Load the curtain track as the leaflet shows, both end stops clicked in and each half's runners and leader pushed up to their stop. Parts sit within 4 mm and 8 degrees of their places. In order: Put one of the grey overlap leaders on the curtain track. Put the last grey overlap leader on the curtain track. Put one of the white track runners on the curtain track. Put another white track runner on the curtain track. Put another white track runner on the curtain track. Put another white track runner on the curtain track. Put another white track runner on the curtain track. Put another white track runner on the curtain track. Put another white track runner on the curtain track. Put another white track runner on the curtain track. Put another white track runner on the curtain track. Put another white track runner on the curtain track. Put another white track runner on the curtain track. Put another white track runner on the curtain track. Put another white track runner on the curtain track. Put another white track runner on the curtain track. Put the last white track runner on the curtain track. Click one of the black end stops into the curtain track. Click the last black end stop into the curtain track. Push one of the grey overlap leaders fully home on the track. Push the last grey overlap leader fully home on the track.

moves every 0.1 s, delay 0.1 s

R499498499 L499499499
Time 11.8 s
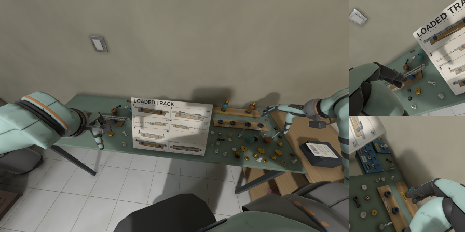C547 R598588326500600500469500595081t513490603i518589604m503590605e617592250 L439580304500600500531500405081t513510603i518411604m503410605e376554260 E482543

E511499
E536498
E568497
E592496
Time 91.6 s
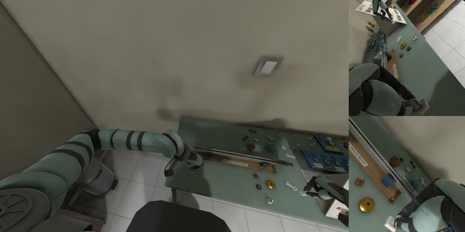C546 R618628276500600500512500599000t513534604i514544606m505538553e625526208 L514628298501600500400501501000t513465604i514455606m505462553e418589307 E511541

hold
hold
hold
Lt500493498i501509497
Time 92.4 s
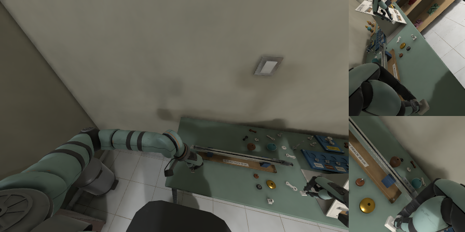C546 R618628276500600500511500599000t513534604i514544606m505538553e624526208 L514628298501600500400501501000t513466605i514456605m505462553e418589308 E511541

R493499502 L496498505500499500500
R484499508500501499500 L491497512500497500500
R470499516 L485495523500495500500
R457499522501502498500 L479494534500493500500
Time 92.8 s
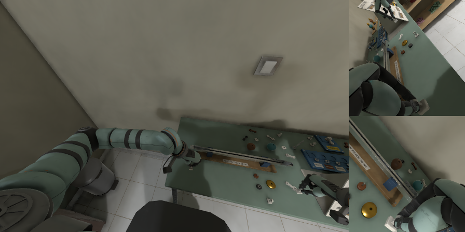C546 R613628279501600500512500599000t513534604i514544606m505538553e625528209 L511627302500600500400500498000t513466605i514456605m505462553e416588308 E511541

R447499528501502498500 L473493543500491500500
R441499531500502498500 L470492548500489500500
R439500532500503497500 L470492550500489500500
R439500533501503497500e495567555 L470492550500489500500
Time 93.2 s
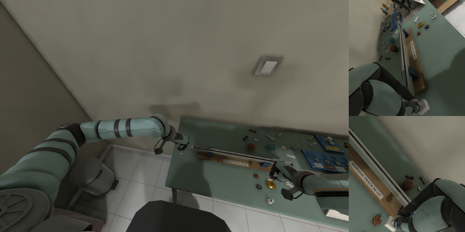C546 R587629293504600500516499599000t513534604i514544606m505538553e630554223 L499624324500600500402500482000t513466605i514456605m505462553e404579307 E511541

R439500533501502497500e483563563 L472492545501490500500
R439500534501502497500e472558566 L476493538501492500500
R438500533501503497500e461551565 L483495526500494501500
R438500532501503497500e452542563 L490496515500496501500
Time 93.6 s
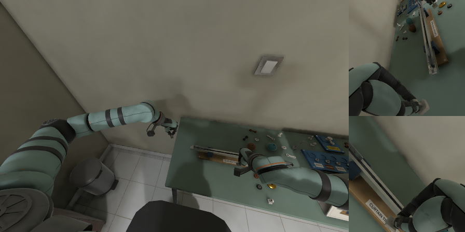C546 R563629306507600500520498598000t513534604i514544606m505538553e623573243 L489622339500600500404500470000t513466605i514456605m505462553e400575305 E511541

R439499532501502498500e446532557 L495498506501498500500
R439500532501502498500e441524550
R439500533502502498500e437517545
R440500532502502498500e436510538 Lt502492497i501507497
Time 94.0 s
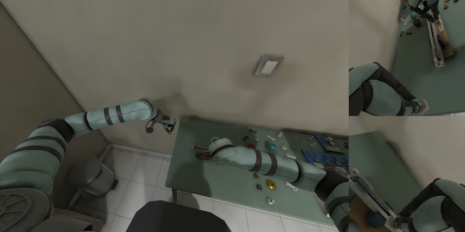C546 R534630323512599501524497597000t513534604i514544606m505538553e593590274 L488622342500600500405500468000t513466605i514456605m505462553e399574305 E511541

R446500528501503498500e440504530
R454500524501503498500e448499522
R468506517502502498500e462500514
R482511510502502498500e475502506
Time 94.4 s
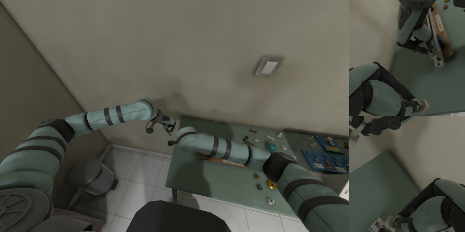C546 R514632333516599501528495596000t513534604i514544606m505538553e571591284 L488622342500600500405500468000t513466604i514455605m505462553e400574305 E511541

R493519504502502499500e486504500
R499525500501502499500e492506497
R502521498e495506497
R502513499501501500500e498503498
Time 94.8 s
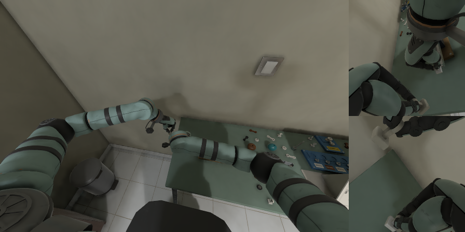C546 R511641335518598501530493595000t513534604i514544606m505538553e566593284 L488622342500600500405500468000t513466604i514455605m505462553e399574305 E511541

R501506499
hold
L501498499
hold
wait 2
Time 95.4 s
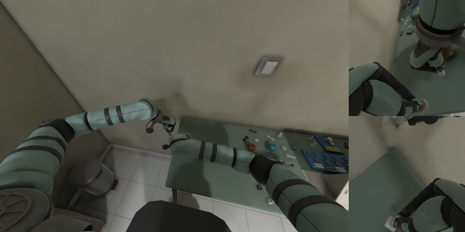C546 R511643335518598502531492595000t513534604i514544606m505538553e566594283 L488622342500600500405500468000t513466604i514455605m505462553e399574305 E511541

L502498499
R502499498
L502499498
R501498499
hold
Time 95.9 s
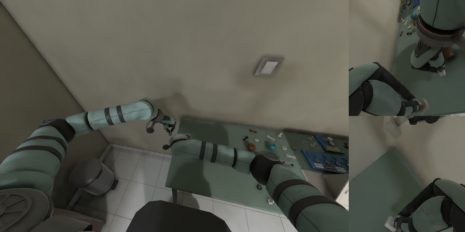C546 R512644335518598502531492595000t513534604i514544606m505538553e566594283 L488622342500600500405500468000t513466604i514455605m505462553e400574305 E511541

hold
R503499498500499500500
R505499498500499501500
R506499498
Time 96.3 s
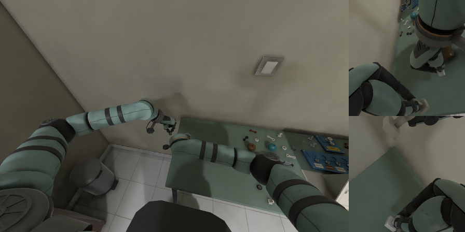C546 R512643335518598502530492595000t513534604i514544606m505538553e566594283 L488622342500600500405500468000t513466604i514455605m505462553e400575305 E511541

R506498498
R506498498
R506498498
R505499498
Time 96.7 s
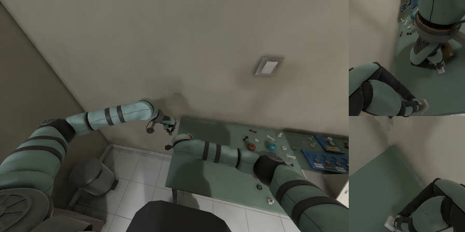C546 R514643334517599502530493595000t513534604i514544606m505538553e569594282 L488622342500600500405500468000t513466604i514455605m505462553e400575305 E511541

hold
hold
hold
R504498498
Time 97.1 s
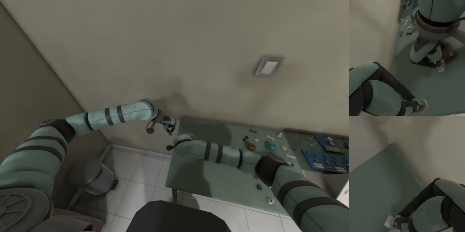C546 R515644334517598502530493595000t513534604i514544606m505538553e570594282 L488622342500600500405500468000t513466604i514455605m505462553e400574305 E511541

R507498497
R508498497
R508498497
R505498498
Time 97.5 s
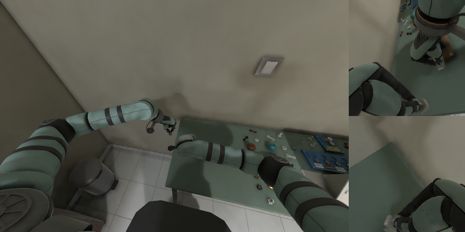C546 R518643334517598502530493595000t513534604i514544606m505538553e573594281 L488622342500600500405500468000t513466604i514455605m505462553e400575305 E511541

hold
hold
Rt501506498i501493498
Rt500502499i500498499
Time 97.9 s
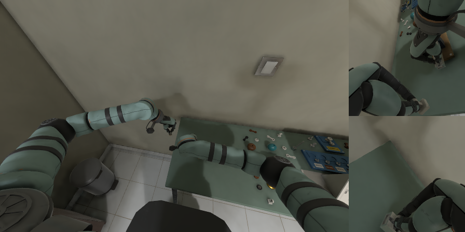C546 R519643333517598502530493595000t513534604i514544606m505538553e573594281 L488622342500600500405500468000t513466604i514455605m505462553e400574305 E511541

Rt500499500i500501500
Rt500499500
R501498498t500499500i499503501
Rt500499500i499504501
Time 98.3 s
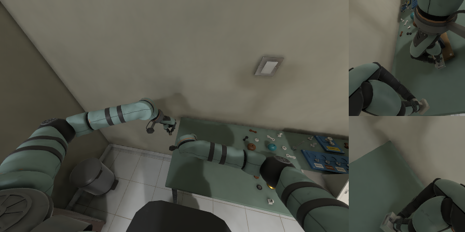C546 R519643333517598502530493595000t512531605i514544606m505538553e573594281 L488622342500600500405500468000t513466604i514455605m505462553e400574305 E511541

Rt501495500i499509500m500500501
Rt501489500i499513499m500499505
Rt500491500m500499503
Rm500499505
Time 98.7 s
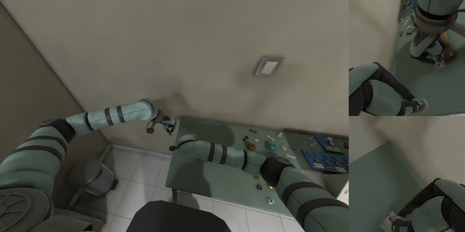C546 R519643333517598502530493595008t513524605i513553606m505537556e573594281 L488622342500600500405500468000t513466604i514455605m505462553e400574305 E511541

Ri500502500m500501504
Rm500501503
R500497499m500500502
R500491499m500500502
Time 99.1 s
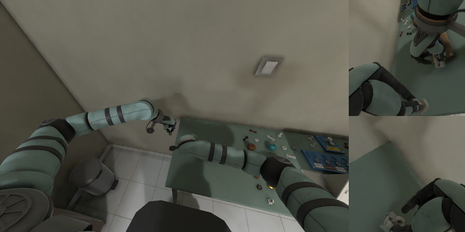C546 R519643333517598502530493595014t513521605i513558605m506537560e573594281 L488622342500600500405500468000t513466604i514455605m505462553e400575305 E511541

R502484499500499501500
R508479497m500500502e511492502
R515477494500500501500e518492500
R528481491500500503500e530493493
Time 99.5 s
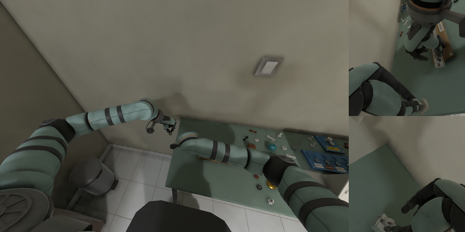C546 R521636333516599502529493595014t513521605i513558605m506537562e578592281 L488622342500600500405500468000t513466604i514455605m505462553e400575305 E511541

R542487487500500504500e544492484
R554489484499500504500e553488475
R560490482499500505500e557484467
R562490481499501505500e556479461
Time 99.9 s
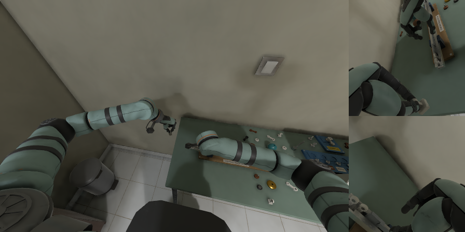C546 R537631328511599502529495595014t513521605i513558605m506537562e594588274 L488622342500600500405500468000t513466604i514455605m505462553e400574305 E511541

R561490481499501505500e552475457
R555491483499500505500e543473457
R546492486499500504500
R533494490499500503500
